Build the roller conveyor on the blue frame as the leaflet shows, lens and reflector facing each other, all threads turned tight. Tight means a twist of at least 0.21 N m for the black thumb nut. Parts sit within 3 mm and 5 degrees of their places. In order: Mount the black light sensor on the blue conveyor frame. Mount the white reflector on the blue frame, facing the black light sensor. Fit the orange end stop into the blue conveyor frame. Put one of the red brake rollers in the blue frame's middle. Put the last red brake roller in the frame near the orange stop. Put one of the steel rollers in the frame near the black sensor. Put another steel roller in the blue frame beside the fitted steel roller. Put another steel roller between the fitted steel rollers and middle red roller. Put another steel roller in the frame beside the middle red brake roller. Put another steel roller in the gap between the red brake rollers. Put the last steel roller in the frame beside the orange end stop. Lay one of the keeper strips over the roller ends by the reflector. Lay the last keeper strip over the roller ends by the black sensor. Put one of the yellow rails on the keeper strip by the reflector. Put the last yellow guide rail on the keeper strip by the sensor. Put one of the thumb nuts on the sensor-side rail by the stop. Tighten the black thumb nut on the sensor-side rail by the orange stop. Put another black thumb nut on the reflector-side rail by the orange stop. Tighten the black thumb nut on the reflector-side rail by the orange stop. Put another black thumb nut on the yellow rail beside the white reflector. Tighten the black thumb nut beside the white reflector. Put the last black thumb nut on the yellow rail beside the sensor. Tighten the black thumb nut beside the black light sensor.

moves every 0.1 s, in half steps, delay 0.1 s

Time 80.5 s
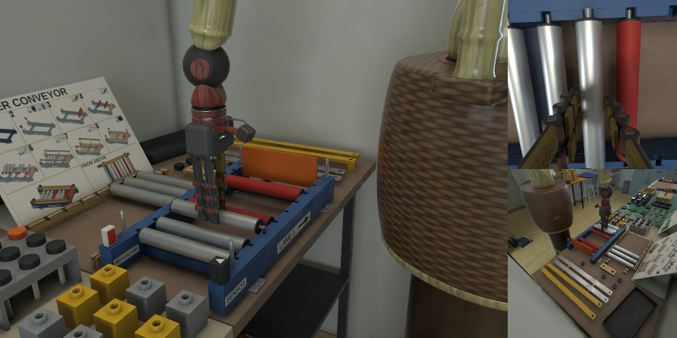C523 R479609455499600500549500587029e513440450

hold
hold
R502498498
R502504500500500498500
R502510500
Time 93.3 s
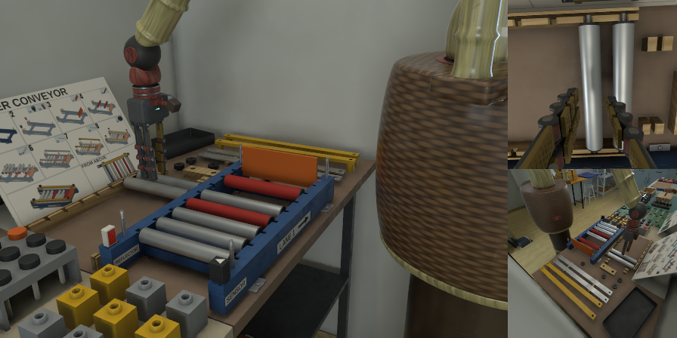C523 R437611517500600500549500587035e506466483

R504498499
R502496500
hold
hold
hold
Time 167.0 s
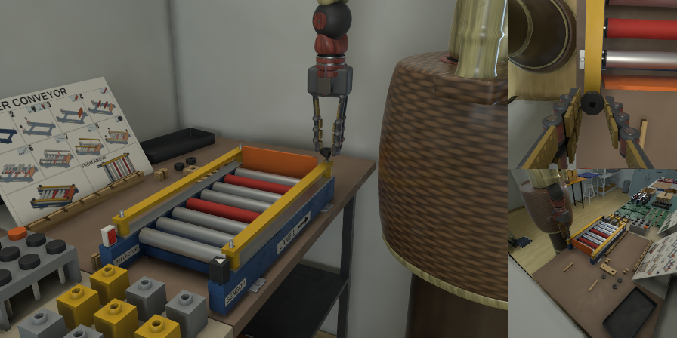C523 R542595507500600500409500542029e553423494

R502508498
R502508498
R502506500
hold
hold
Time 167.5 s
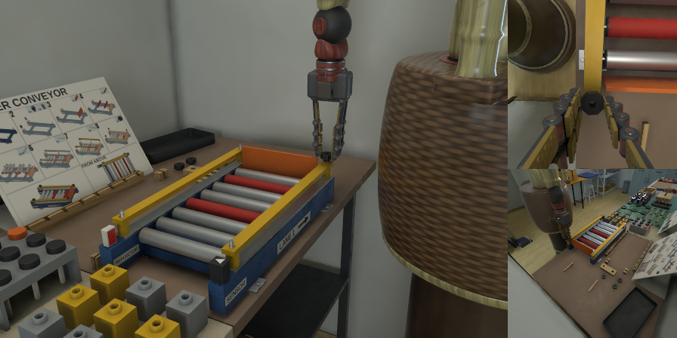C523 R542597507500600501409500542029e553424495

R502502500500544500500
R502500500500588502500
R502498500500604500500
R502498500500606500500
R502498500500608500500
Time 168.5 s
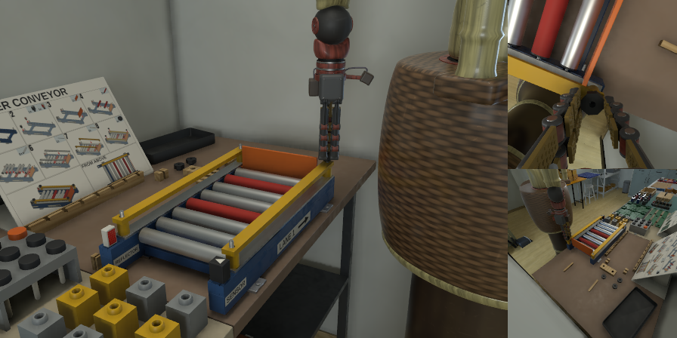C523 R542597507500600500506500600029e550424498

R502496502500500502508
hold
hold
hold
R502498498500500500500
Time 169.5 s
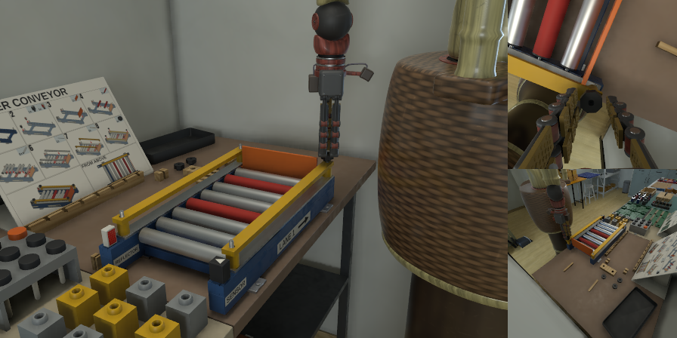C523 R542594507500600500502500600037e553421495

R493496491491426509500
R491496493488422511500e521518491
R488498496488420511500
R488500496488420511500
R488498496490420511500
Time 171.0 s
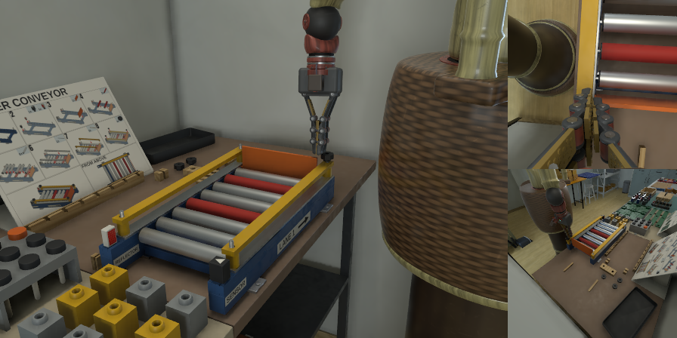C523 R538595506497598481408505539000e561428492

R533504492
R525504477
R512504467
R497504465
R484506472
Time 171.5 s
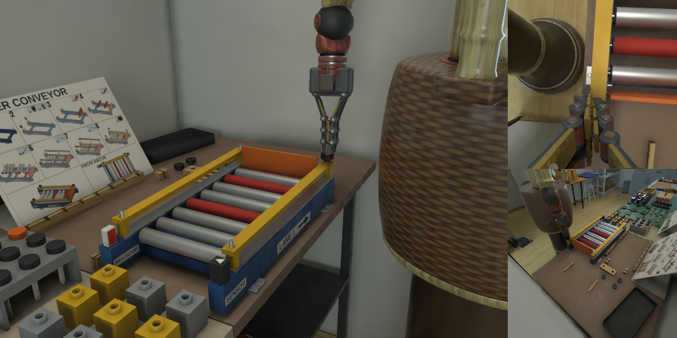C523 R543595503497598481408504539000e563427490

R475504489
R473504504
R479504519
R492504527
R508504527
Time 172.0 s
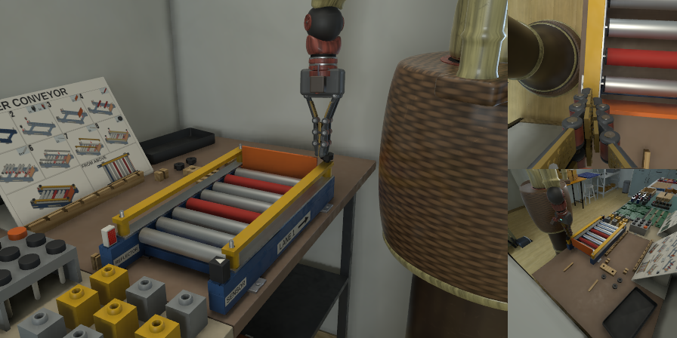C523 R537595503498598481408506539000e559429490

R521504523
R529504508
R531504494
R525504479
R514504468
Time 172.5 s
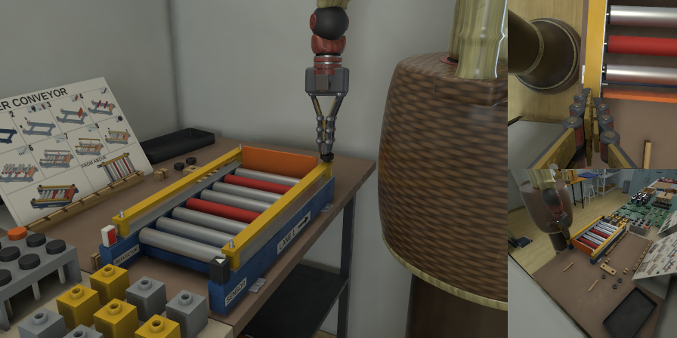C523 R542595506497598481408504539000e563428491

R497504465
R484506472
R475504489
R473504504
R479504519
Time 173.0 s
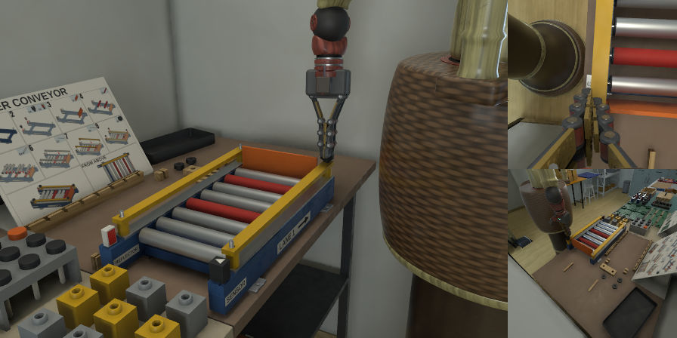C523 R540595501497598481408505539000e561428489

R492504529
R508504529
R521504523
R529504508
R531504492
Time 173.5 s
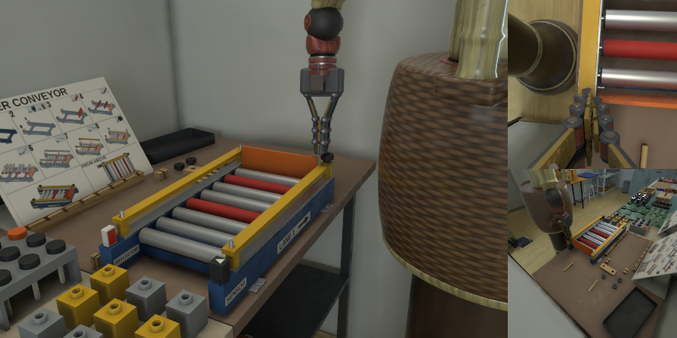C523 R539595507497598481408505539000e562429492

R525504477
R514504468
R499504466
R484504472
R475504489
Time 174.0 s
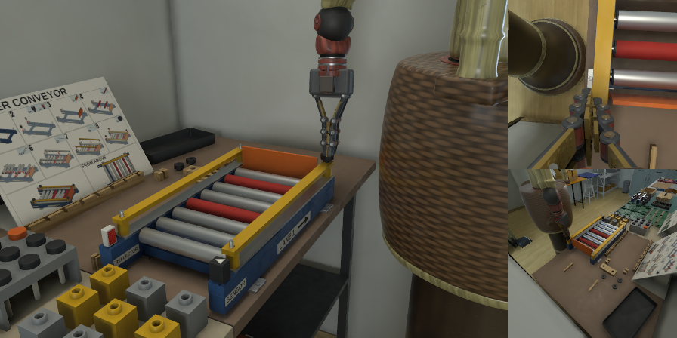C523 R542595502497598481408504539000e563428489

R473504504
R481504520
R492504529
R508504529
R521504523
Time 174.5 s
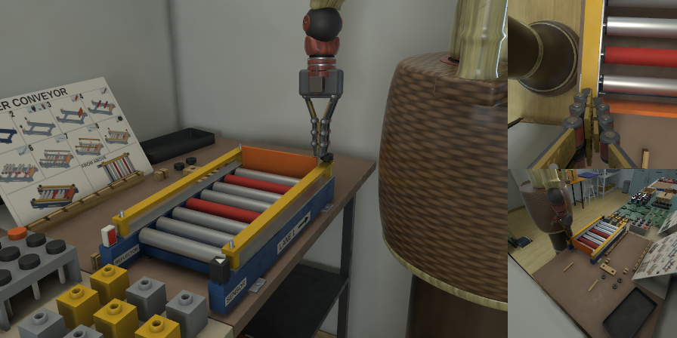C523 R537596505498598481408505539000e560429491

R529504508
R531504494
R525504479
R514504468
R499506466
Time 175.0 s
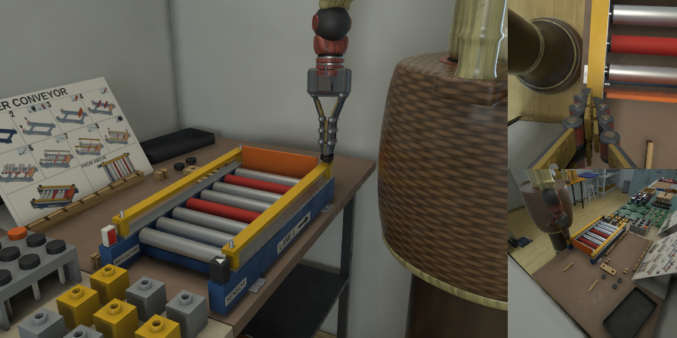C523 R542596505497598481408504539000e563428490

R483506474
R475504489
R473504504
R481504520
R490504527e493512521
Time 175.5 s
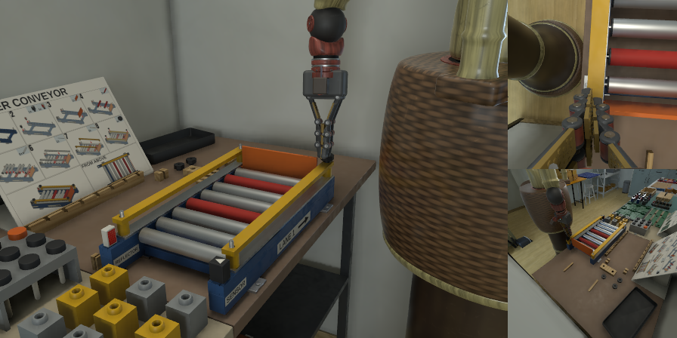C523 R538596502498598481408505539000e559429490

R497504520e498508518
Re499508510
hold
hold
R510504514
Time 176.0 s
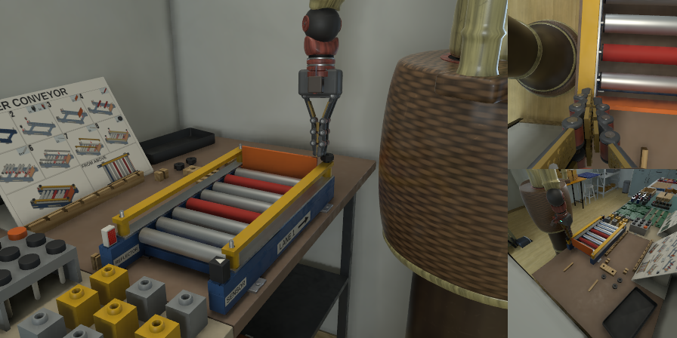C523 R537596504498598480408506539000e559429491

R522504519
R531504510
R533504494
R525504479
R514504468
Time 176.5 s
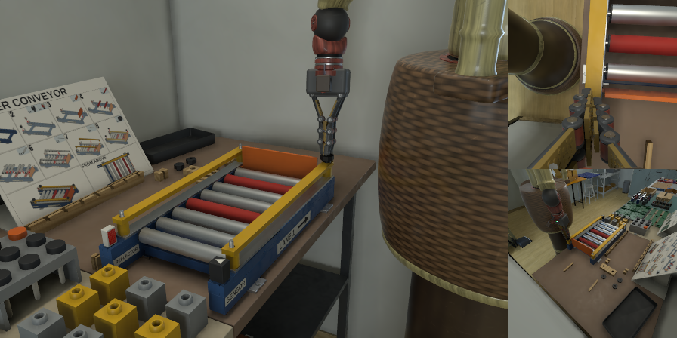C523 R542596506497598481408504539000e563428492

R499504466
R483504474
R473504488
R473504504
R481504520
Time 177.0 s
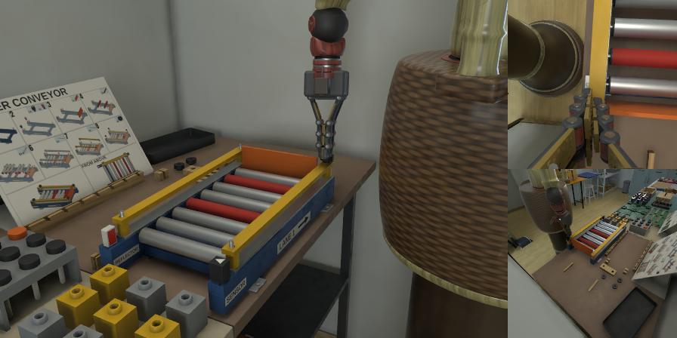C523 R538596501498598481408505539000e559429489

R492504529
R508504529
R521504525
R531504510
R531504494
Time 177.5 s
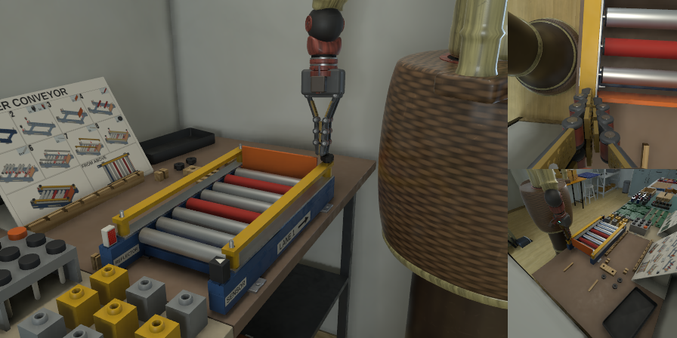C523 R540596507497598481408505539000e562429492

R525504479
R514504468
R499504466
R483504474
R473504490
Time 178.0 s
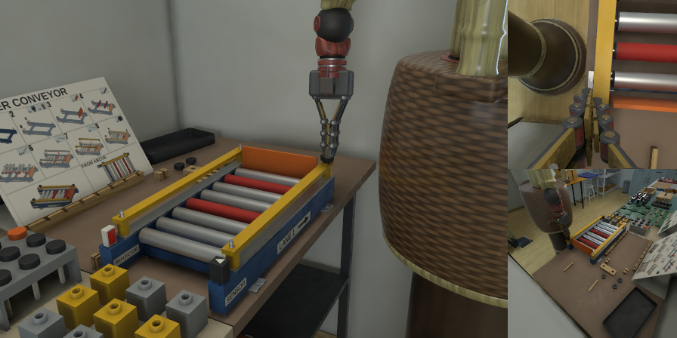C523 R541596501497598482408504539000e561428489

R473504504
R481504520
R492504529
R506504531
R521504525
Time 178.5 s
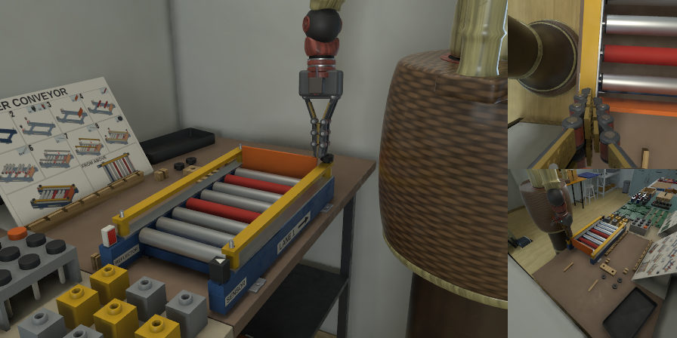C523 R537596505498598481408506539000e560430492

R531504510
R533504492
R528504475
R516502468
R507494475
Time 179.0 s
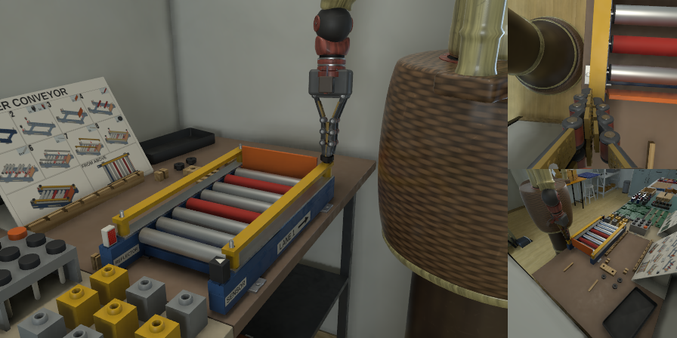C523 R543596504497598481408504539000e563428491

R504486488500500498537
R501486506506500499500
R500494512512500500500
R500498514516500498500
R500498516519500496500
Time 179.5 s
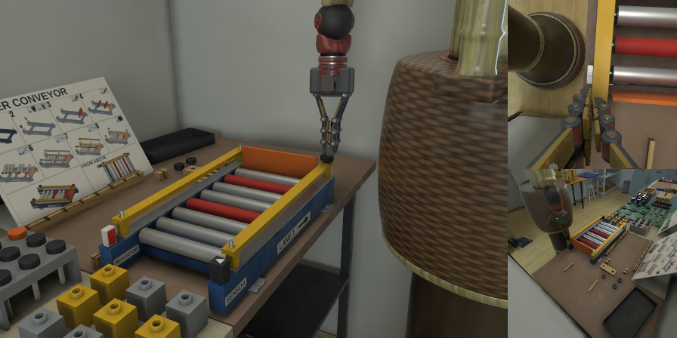C523 R543595505498599489408502539008e562426488

R502498516519500496500
R500498514516500498500
R499498508
hold
R502496500502500500500
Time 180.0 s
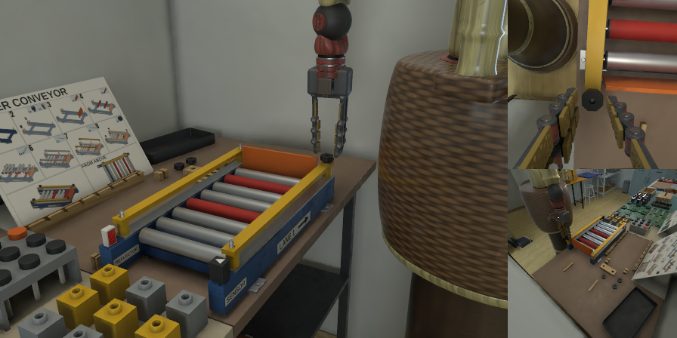C523 R542595508500600500408500539037e559424488

hold
hold
R502506498
R502514498
R504514501
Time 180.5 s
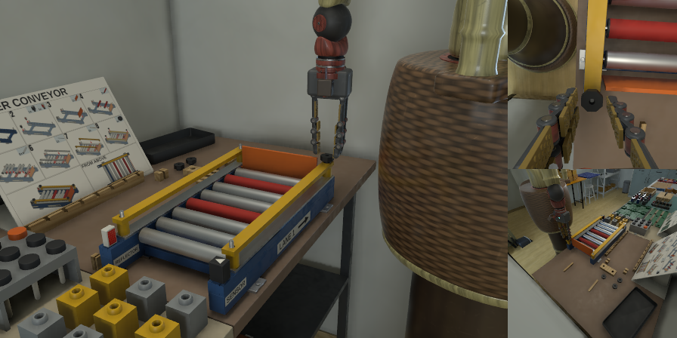C523 R542597507500600501408500539037e558426488

R504510501500500500463
hold
hold
hold
hold
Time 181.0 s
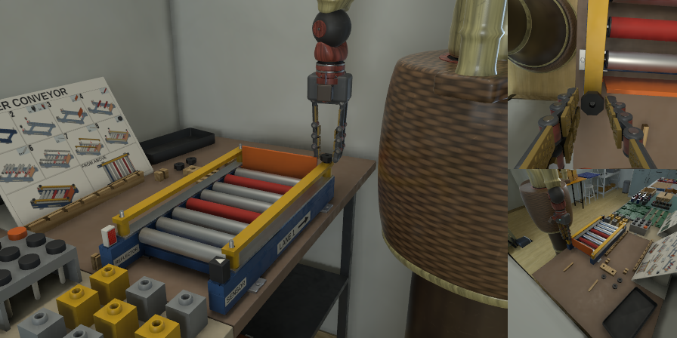C523 R542598507500600501408500539030e557427489

hold
hold
hold
R502498500500504502500
R502498500500522502500
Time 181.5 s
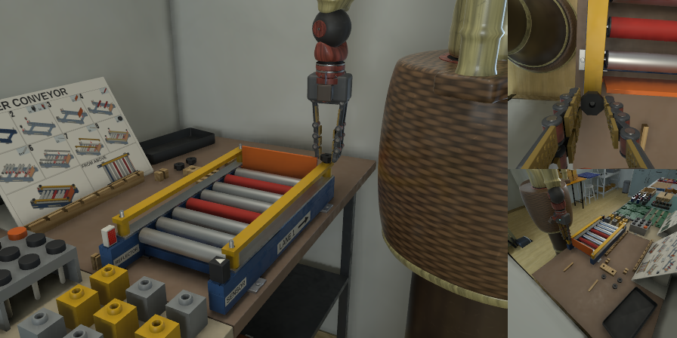C523 R542598507500600500408499540029e558427489

R502498498500544500500
R502498498500554500500
R502498498500552500500
R500498498500540500500
R500498498500526500500
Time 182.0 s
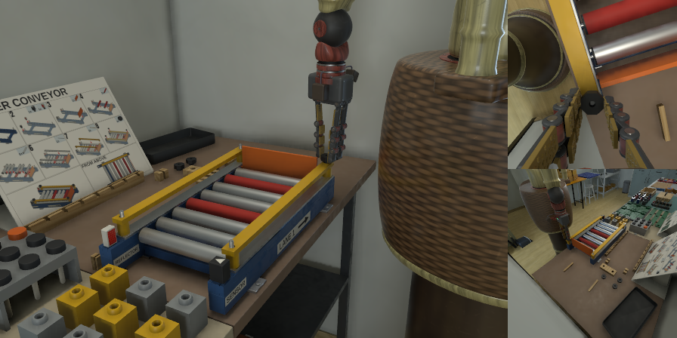C523 R542598508500600501432499573028e557427490

R500498498500520500500
R502498498500496500500
hold
hold
hold
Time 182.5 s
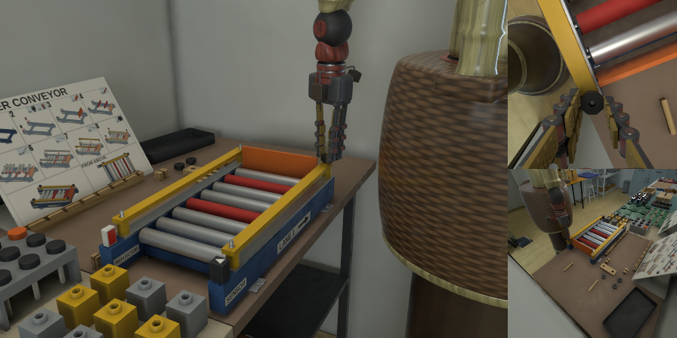C523 R542598508500600501434499575028e557427490

hold
R500498498500498500510
hold
hold
hold
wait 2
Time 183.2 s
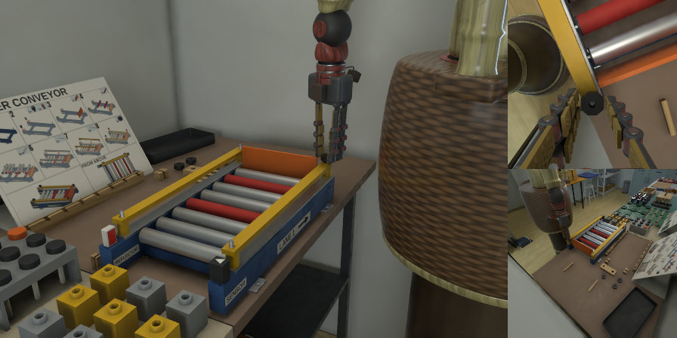C523 R542598507500600501434499575039e557427490

R504496501
hold
hold
R502494500
R502480500
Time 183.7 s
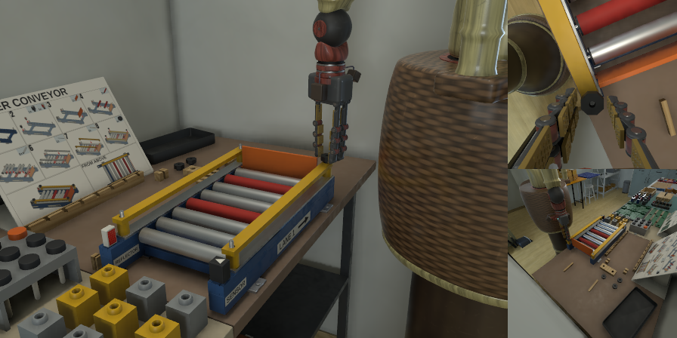C523 R542598507500600501434499575039e557427490

R500466502500502500500
R482460514500508500500
R462464529500516500500
R439478546500524500500
R425492559498530500500
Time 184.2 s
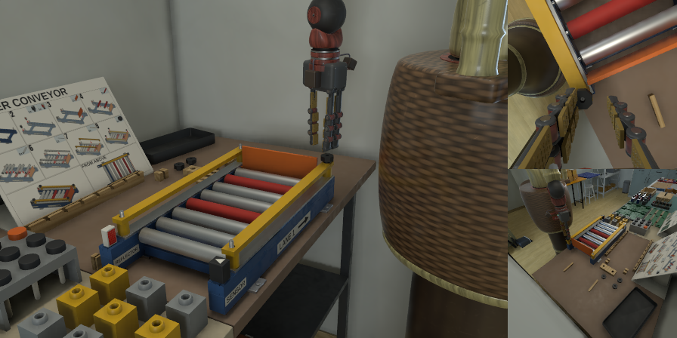C523 R536590512500600501440499580039e556422487

R421496562498530500500
R421496560500530502500
R423496558502530502500
R423498558502530502500
R422500558502530502500
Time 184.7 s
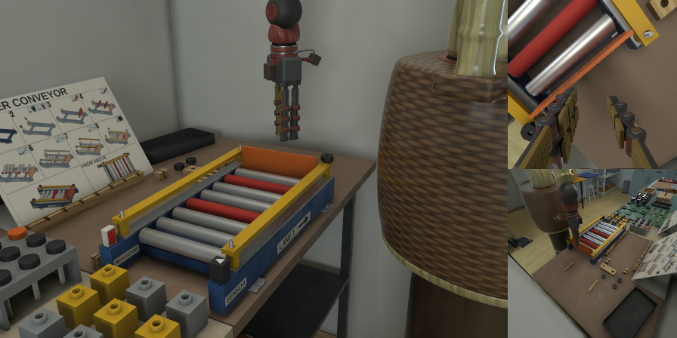C523 R514590529500600500466500594039e547429493

R421504560500530502500
R421508560500530502500
R423512560502530502500
R423516558502530502500
R426520557502530502500
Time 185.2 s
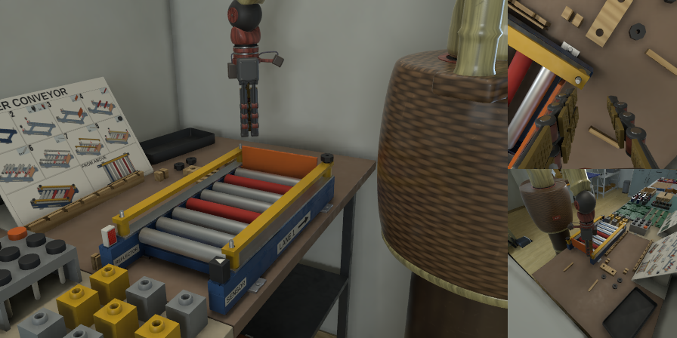C523 R491593545500600500494500600039e536442501

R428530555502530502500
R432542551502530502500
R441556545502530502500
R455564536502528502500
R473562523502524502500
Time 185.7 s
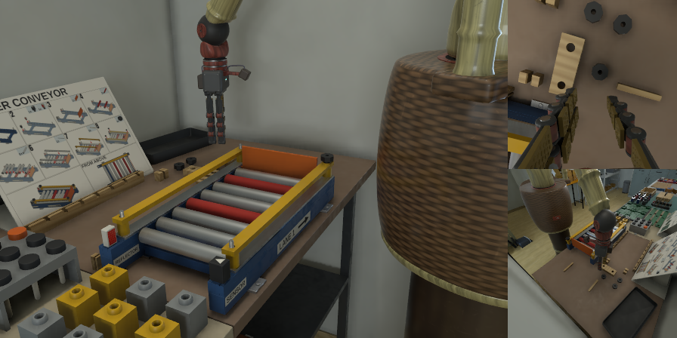C523 R472606559500600500523500597039e526465508

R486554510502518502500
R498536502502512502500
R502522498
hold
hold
